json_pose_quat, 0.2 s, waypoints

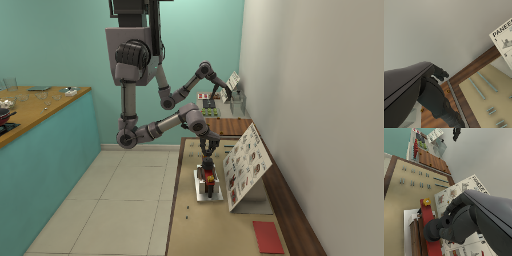R 364 -202 215, 2 0 -100, 62 78 2, 29, tips 14 24 124, 22 68 126, 5 68 125, -12 43 56, -28 40 50. L 450 280 335, 0 0 -100, -100 0 0, 96, tips 15 12 123, 26 -105 124, 5 -106 125, -16 -106 122, -40 -102 103. Base. Camera 330 -1190 788, -4 91 -41, 100 5 0
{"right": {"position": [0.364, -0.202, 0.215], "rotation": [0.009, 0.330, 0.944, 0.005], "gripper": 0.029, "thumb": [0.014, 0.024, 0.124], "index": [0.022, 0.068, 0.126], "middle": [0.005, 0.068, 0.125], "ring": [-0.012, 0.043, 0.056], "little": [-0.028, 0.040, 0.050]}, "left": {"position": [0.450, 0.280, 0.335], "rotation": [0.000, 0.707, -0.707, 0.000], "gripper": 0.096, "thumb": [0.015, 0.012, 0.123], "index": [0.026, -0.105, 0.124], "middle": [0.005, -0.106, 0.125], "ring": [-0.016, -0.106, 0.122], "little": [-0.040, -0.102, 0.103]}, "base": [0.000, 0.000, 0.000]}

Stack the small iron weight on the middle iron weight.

{"right": {"position": [0.364, -0.202, 0.206], "gripper": 0.014, "thumb": [0.016, 0.041, 0.120], "index": [0.021, 0.059, 0.123], "middle": [0.005, 0.059, 0.122], "ring": [-0.012, 0.042, 0.056], "little": [-0.027, 0.040, 0.051]}}
